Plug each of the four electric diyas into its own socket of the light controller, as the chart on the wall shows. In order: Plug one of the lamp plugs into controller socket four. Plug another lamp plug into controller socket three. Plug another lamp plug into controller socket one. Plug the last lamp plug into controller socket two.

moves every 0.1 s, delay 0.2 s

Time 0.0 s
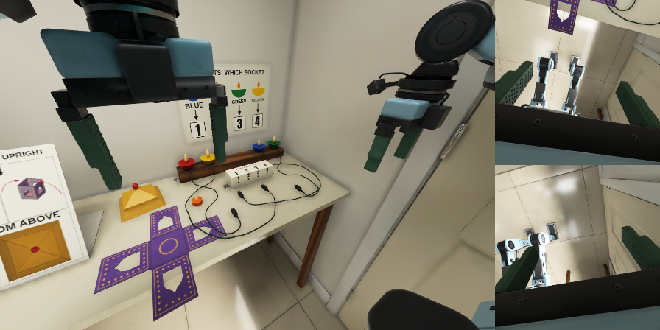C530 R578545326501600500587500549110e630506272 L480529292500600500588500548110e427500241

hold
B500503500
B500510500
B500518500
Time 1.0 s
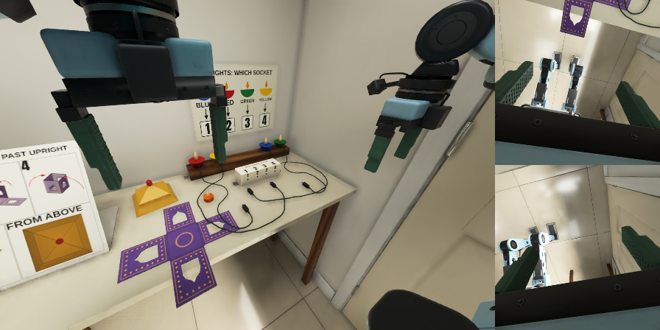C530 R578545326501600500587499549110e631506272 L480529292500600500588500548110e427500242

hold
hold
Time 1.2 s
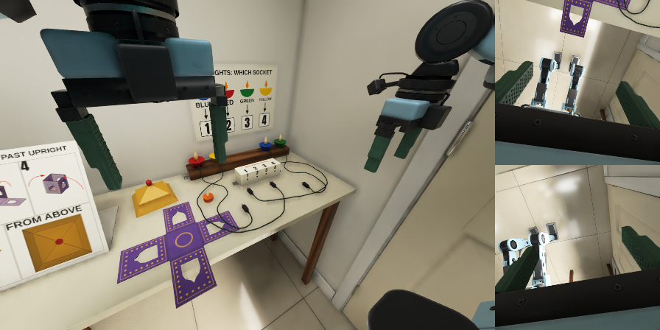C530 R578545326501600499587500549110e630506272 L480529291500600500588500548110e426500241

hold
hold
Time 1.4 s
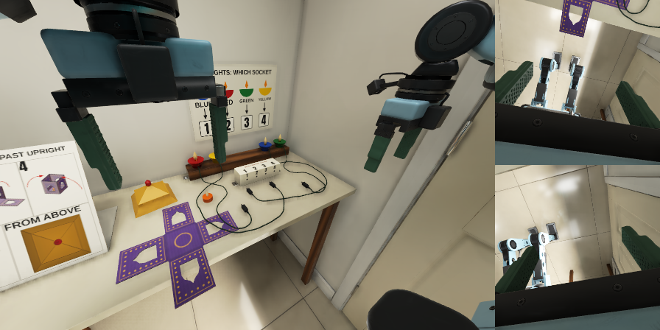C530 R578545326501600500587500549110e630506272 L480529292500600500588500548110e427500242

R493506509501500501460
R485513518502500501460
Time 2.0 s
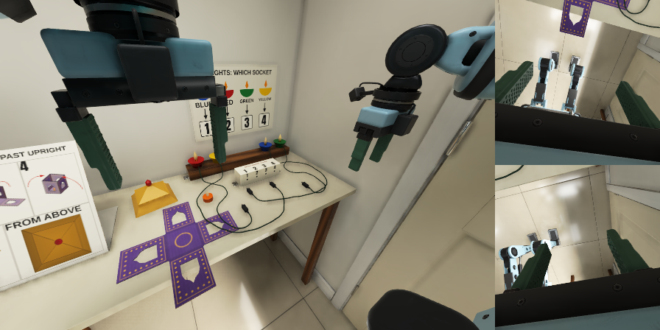C530 R569553337499600502587500549061e624503281 L480529292500600500588500548110e427500241

R469526537504499503500
R469526538504499503500
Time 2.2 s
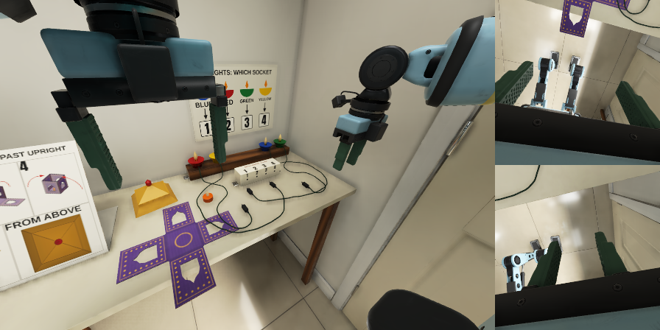C530 R561560347497600506587500550035e618502287 L480529292500600500588500548110e427500242

R469526538504499503500
R468526538504500503500
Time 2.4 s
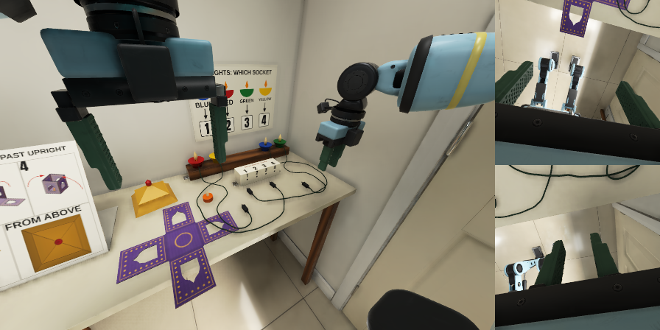C530 R556564353496600507586500550035e611502293 L480529292500600500588500548110e427500242

R469525538505500503500
R469526538505499503500
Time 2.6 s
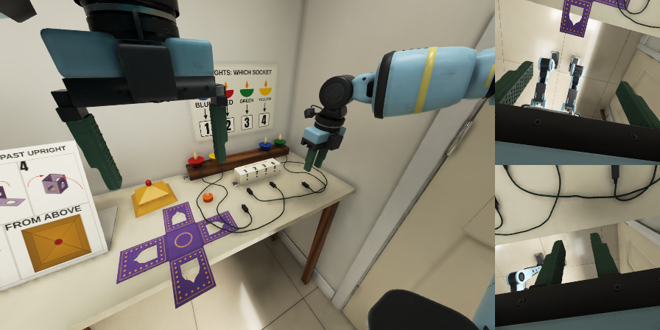C530 R548571363494599511586500551035e604502299 L480529292500600500588500548110e427500241

R470528537504499503500
R471529535504500502500e470521525
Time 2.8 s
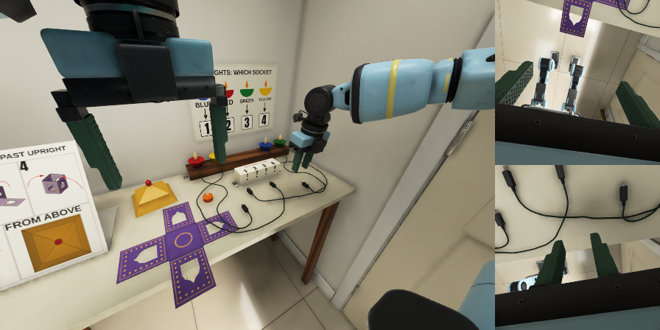C530 R543575369492599513586500551035e596505305 L480529292500600500588500548110e427500242

R474534532505500503500e477529524
R478539528505499503500e482532521
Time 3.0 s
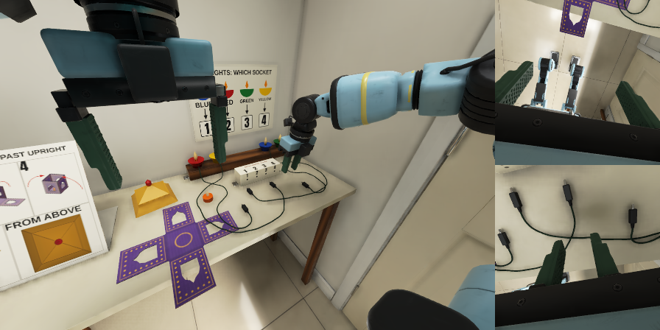C530 R536581377491598515586500551035e590509311 L480529292500600500588500548110e427500241

R486537519504500502500e488526515
R492531510503500502500e493517509
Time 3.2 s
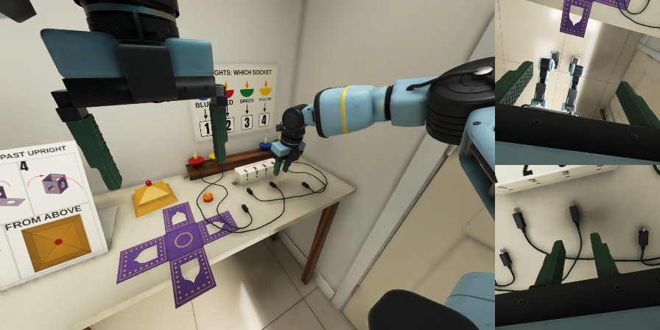C530 R531592383489598518585500552035e585516315 L480529291500600500588500548110e427500241

R497517503
R500506501
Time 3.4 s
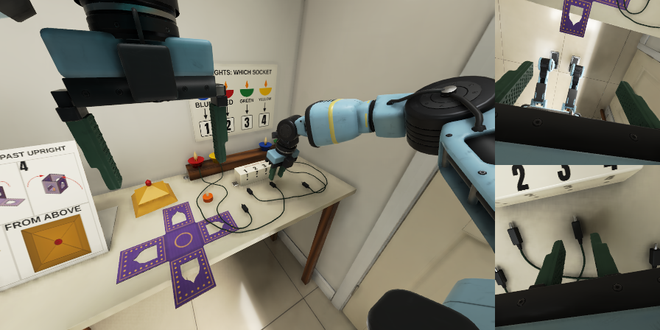C530 R530597385488597520585500552035e583520317 L480529292500600500588500548110e427500241

hold
hold
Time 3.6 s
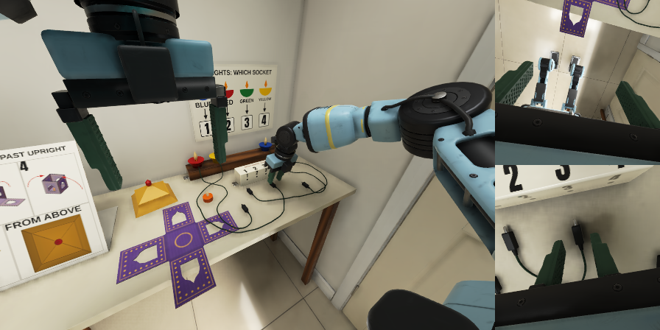C530 R530599385488597520585500552035e583521318 L480529292500600500588500548110e427500242

R499509502500499499500
R498517505
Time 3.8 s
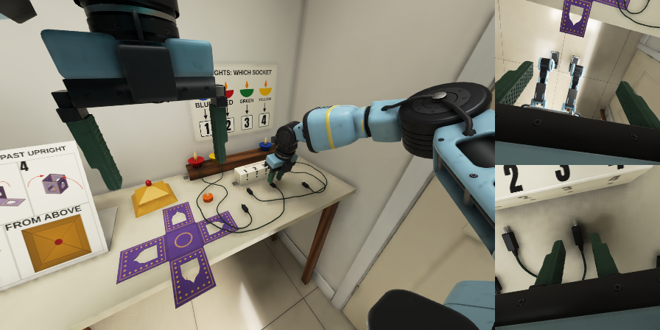C530 R530599385488597520585500552035e583521318 L480529292500600500588500548110e427500242

R498517504
R499511502
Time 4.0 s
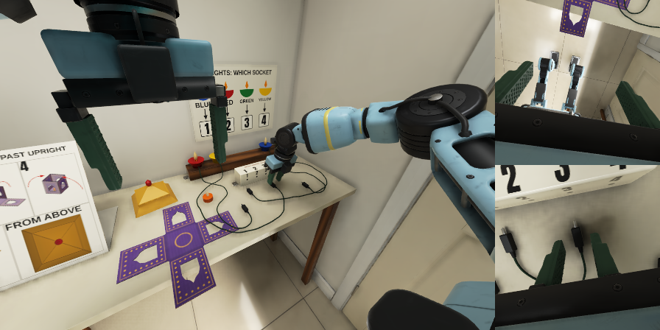C530 R529603386488597520585499553035e582523319 L480529292500600500588500548110e427500241

R500506500e501506502
hold
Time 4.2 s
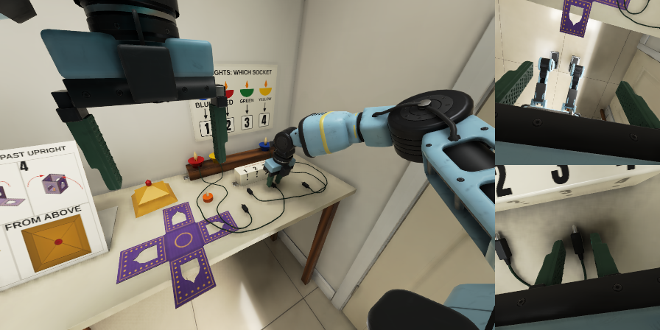C530 R529605387488597520585499553035e581524319 L480529292500600500588500548110e427500241

hold
R500500500500500500466
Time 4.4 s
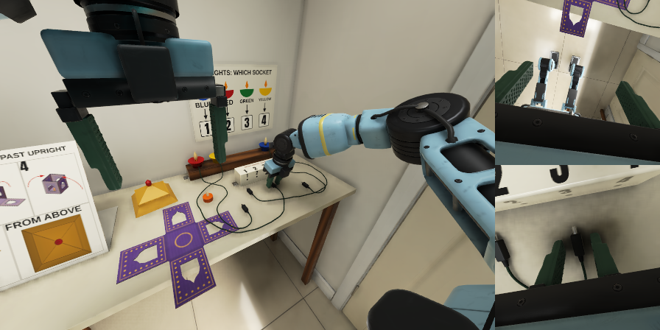C530 R529605387488597520585499553035e581525320 L480529292500600500588500548110e427500242

hold
hold
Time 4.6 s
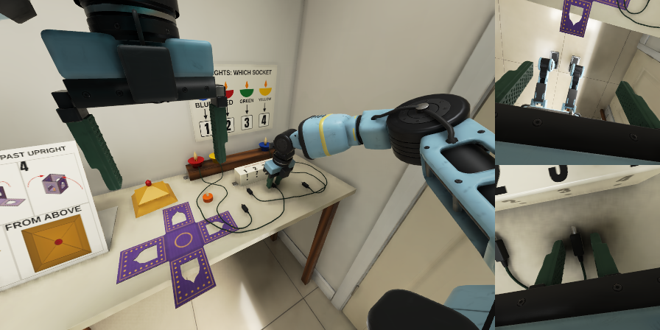C530 R529605387488597520585499553030e582525320 L480529292500600500588500548110e427500241

hold
hold
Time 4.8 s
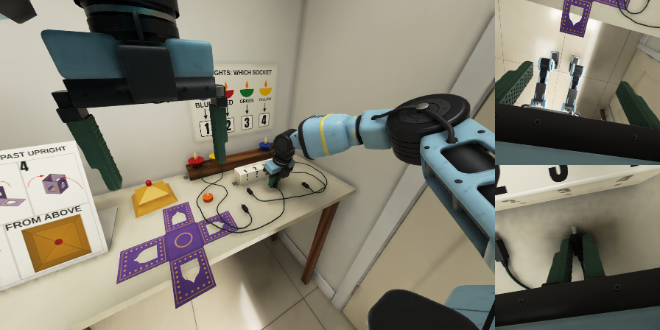C530 R529605387488597520585499553012e581525320 L480529292500600500588500548110e427500242

hold
R503491504
R508484509500501500500
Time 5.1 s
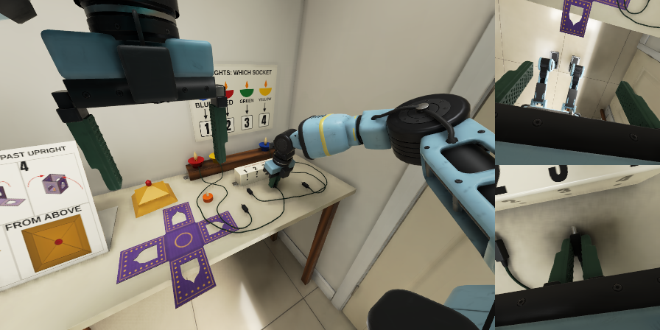C530 R529605387488597520585499553012e582525320 L480529292500600500588500548110e427500242

R514482516500503500500
R519488522500504499500
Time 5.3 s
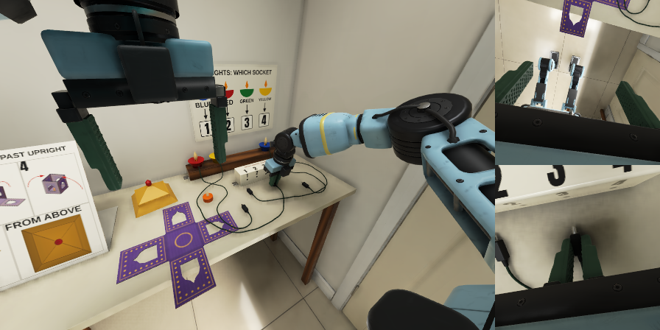C530 R530602388488597520585499553012e582524319 L480529292500600500588500548110e427500242

R515497522
R508504518500502500500
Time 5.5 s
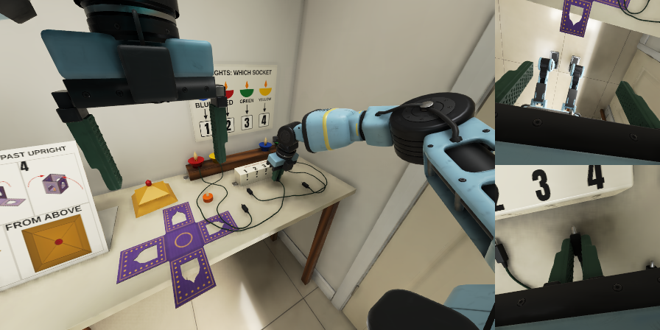C530 R534599393489597521587499550012e582525320 L480529292500600500588500548110e427500242

R503505510501501500500
hold
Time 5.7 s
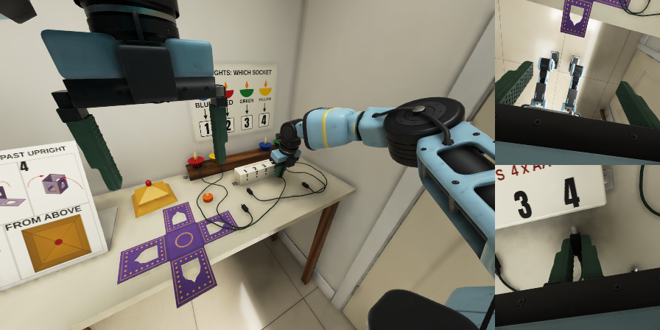C530 R536600397489597520587499549012e580528321 L480529292500600500588500548110e427500241

hold
hold
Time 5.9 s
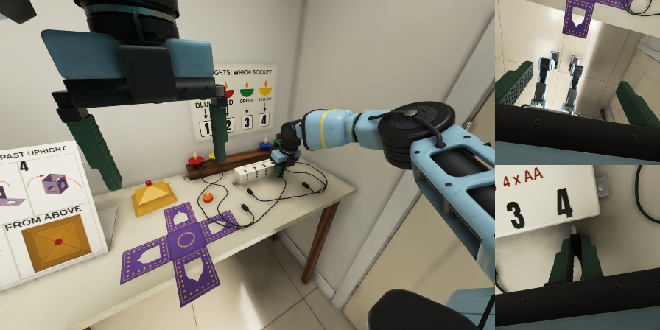C530 R536600398490597521587499549012e579528321 L480529292500600500588500548110e427500241

R498500503
R496500506499501499500
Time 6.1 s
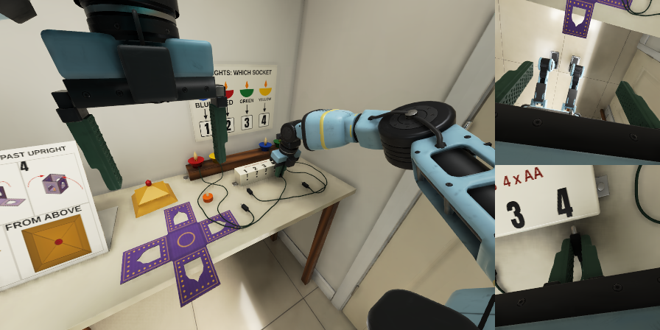C530 R536600398490597521587499549012e579528321 L480529292500600500588500548110e427500242

R495500510
R494499511
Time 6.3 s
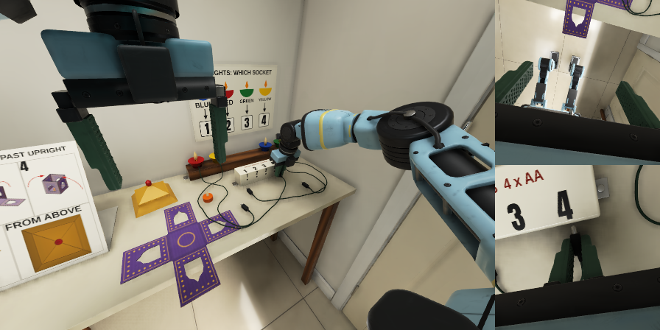C530 R536600399490597521588499548012e577529321 L480529292500600500588500548110e427500242

R495501511
R494501512
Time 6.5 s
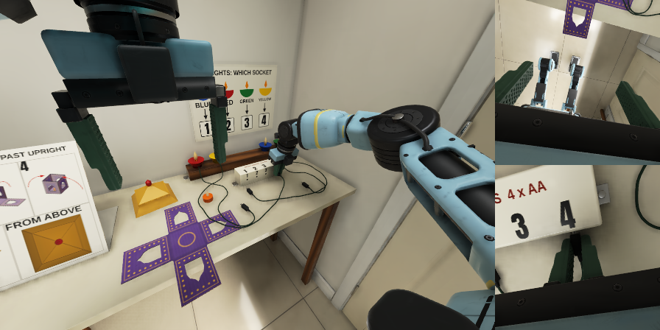C530 R534600401491598519588499548012e574531323 L480529292500600500588500548110e427500242

hold
R497501508
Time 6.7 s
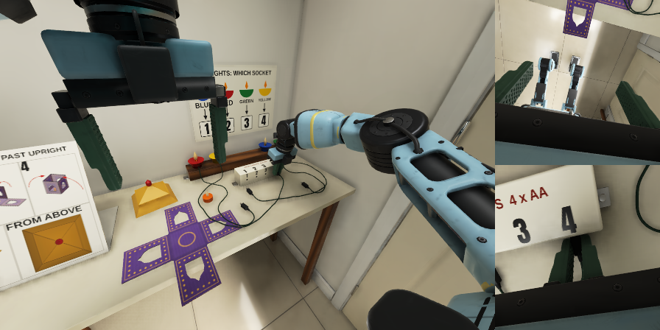C530 R534600402491598519587499548012e571532323 L480529292500600500588500548110e426500242

R499501504
R501501500
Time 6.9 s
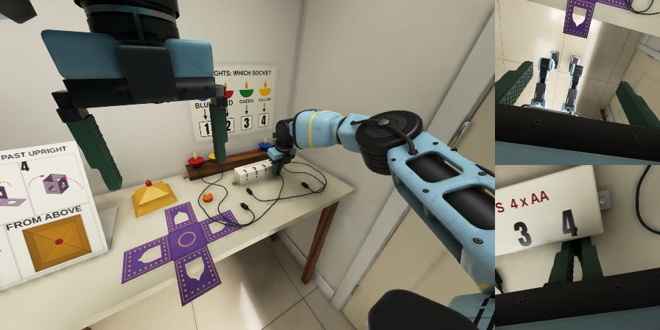C530 R534600402491598519587499548012e571533323 L480529292500600500588500548110e426500242

R501501499502500501500
R501500499
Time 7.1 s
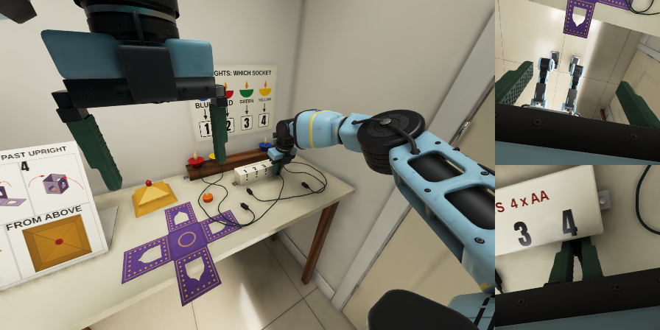C530 R534600401491598520588498548012e573531323 L480529292500600500588500548110e427500242

hold
hold
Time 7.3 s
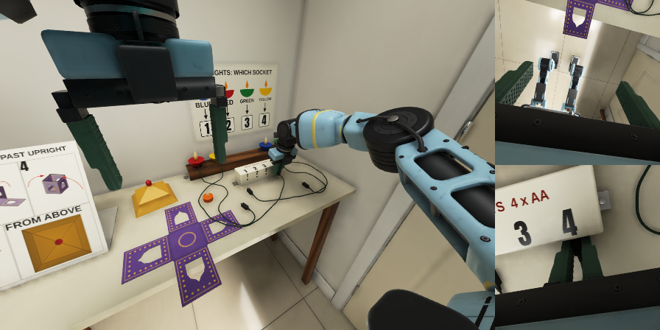C530 R534600401490597521588498548012e574531322 L480529292500600500588500548110e427500241

R500500500500500500522
hold
hold
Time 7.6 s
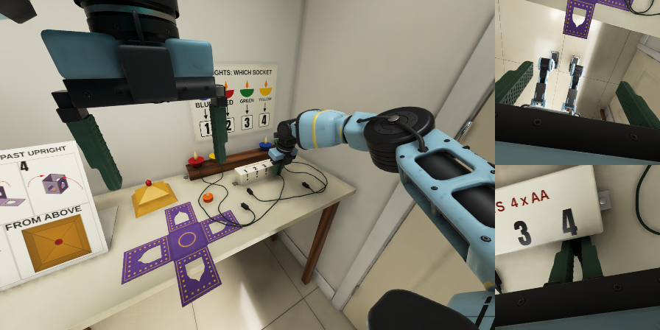C530 R534600401490597521588498548013e574531322 L480529292500600500588500548110e427500241

hold
hold
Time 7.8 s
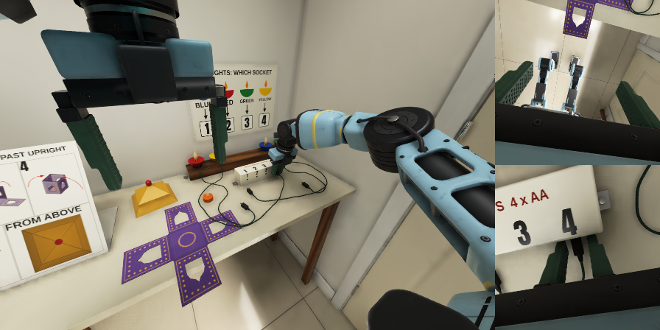C530 R534600401490597521588498548034e574531322 L480529292500600500588500548110e427500242

hold
R500492499
R503484497
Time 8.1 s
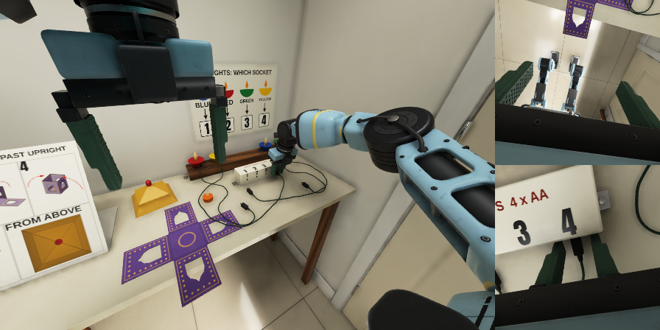C530 R534600401490597521588498548034e574531322 L480529292500600500588500548110e427500242

R514481492
R526484486
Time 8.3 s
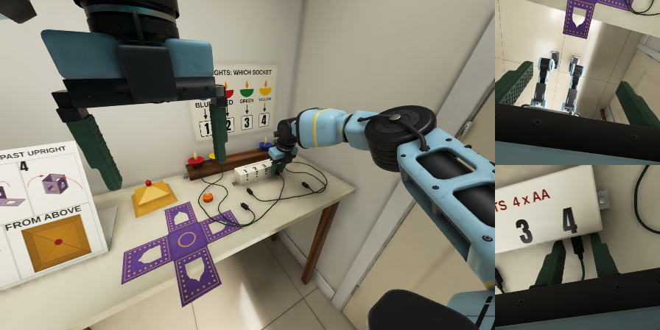C530 R535596400490597521588498548034e575529322 L480529292500600500588500548110e427500241

R535490483500501500500
R538496481
